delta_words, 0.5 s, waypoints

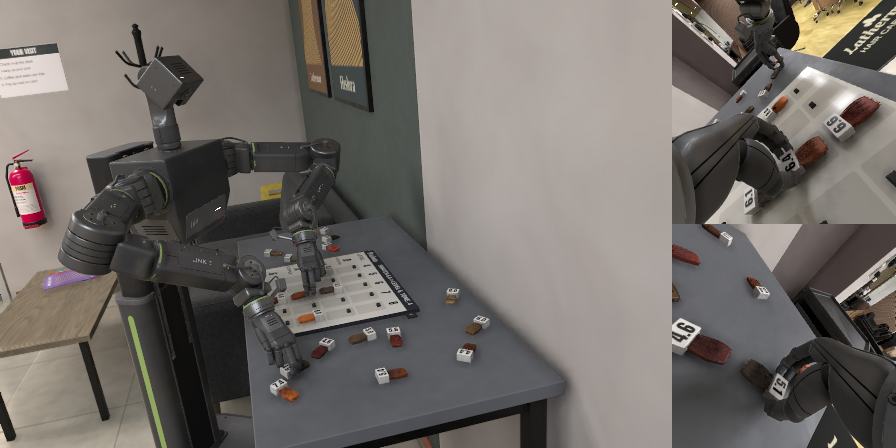R -167 595 929, 0 100 0, 61 0 -80, 32, tips 13 16 105, 20 61 105, 6 60 105, -8 34 56, -18 33 50. L -136 581 1254, 0 100 0, -19 0 98, 22, tips 12 -21 104, 20 -56 105, 5 -56 105, -8 -36 47, -19 -35 42. Base. Camera 602, -4 31 95, 99 11 0

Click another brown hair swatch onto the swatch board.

R down 1 away 1 tipaway 0 close 21t500508499i500492499m500491499l500500500 L left 1 down 24 close 15t503471489i498515495m500513494r500501500l501501501 B500500500
